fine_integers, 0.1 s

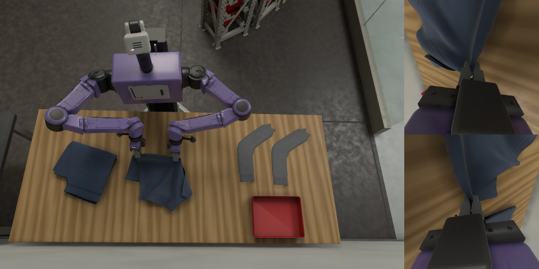R 407 -92 868, 47 -7 -88, 87 -12 48, 8. L 437 113 869, 48 -7 -88, -87 12 -48, 11. Base. Camera 792 180 2274, -32 6 -94, 7 100 4
40712,-9207,86811,20621,17911,4530,777,43652,11336,86933,-18155,20854,-5370,1067,0,0,0

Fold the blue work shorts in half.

38612,-8533,85523,20868,18138,4244,414,41557,12002,85653,-18322,21093,-4936,589,-1,0,2
